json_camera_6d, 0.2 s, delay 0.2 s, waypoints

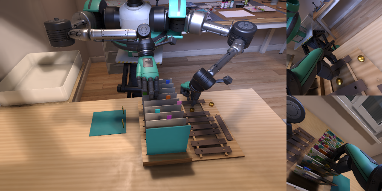R 35 -7 648, 4 85 53, 7 53 -85, 11, tips 15 34 124, 24 60 125, 6 60 125, -10 40 66, -22 39 60. L 227 24 810, 3 77 64, 8 64 -77, 27, tips 15 -26 125, 24 -68 125, 6 -68 126, -10 -40 66, -21 -39 59. Base. Camera 570, -3 -77 -64
{"right": {"position": [0.035, -0.007, 0.648], "rotation": [0.996, -0.076, 0.041, 0.075, 0.527, -0.847], "gripper": 0.011, "thumb": [0.015, 0.034, 0.124], "index": [0.024, 0.060, 0.125], "middle": [0.006, 0.060, 0.125], "ring": [-0.010, 0.040, 0.066], "little": [-0.022, 0.039, 0.060]}, "left": {"position": [0.227, 0.024, 0.810], "rotation": [0.996, -0.074, 0.040, 0.078, 0.636, -0.768], "gripper": 0.027, "thumb": [0.015, -0.026, 0.125], "index": [0.024, -0.068, 0.125], "middle": [0.006, -0.068, 0.126], "ring": [-0.010, -0.040, 0.066], "little": [-0.021, -0.039, 0.059]}, "base": [0.000, 0.000, 0.000]}

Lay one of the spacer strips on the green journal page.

{"right": {"position": [0.035, -0.004, 0.647], "rotation": [0.996, -0.079, 0.039, 0.075, 0.535, -0.842], "gripper": 0.002, "thumb": [0.015, 0.039, 0.124], "index": [0.024, 0.055, 0.125], "middle": [0.006, 0.056, 0.125], "ring": [-0.010, 0.040, 0.065], "little": [-0.021, 0.039, 0.059]}, "left": {"position": [0.227, 0.026, 0.811], "rotation": [0.996, -0.080, 0.035, 0.078, 0.634, -0.769], "gripper": 0.016, "thumb": [0.015, -0.033, 0.125], "index": [0.024, -0.063, 0.125], "middle": [0.006, -0.063, 0.125], "ring": [-0.010, -0.040, 0.065], "little": [-0.021, -0.039, 0.058]}, "base": [0.000, 0.000, 0.000]}
